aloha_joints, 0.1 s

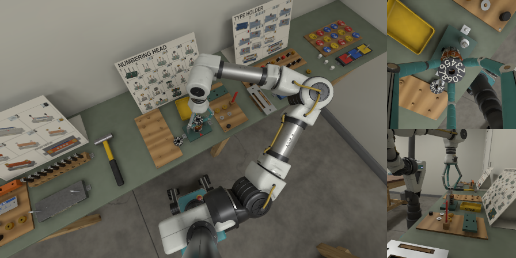R joints 134 50 -109 112 -66 91 50, 444 -161 134, 0 0 -100, -99 -14 0, 45, tips 0 -28 199, 25 15 199, -26 14 199. Torso joints 250. Camera 143 -28 868, 34 -12 -93, -35 -94 0
[2.332, 0.871, -1.899, 1.950, -1.147, 1.587, 0.874, 0.26, 0.000, -0.028, 0.199, 0.025, 0.015, 0.199, -0.026, 0.014, 0.199, 0.250]

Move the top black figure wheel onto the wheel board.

[2.368, 0.807, -1.893, 1.914, -1.095, 1.595, 0.897, 0.17, 0.000, -0.013, 0.195, 0.003, 0.002, 0.192, -0.005, 0.003, 0.193, 0.250]
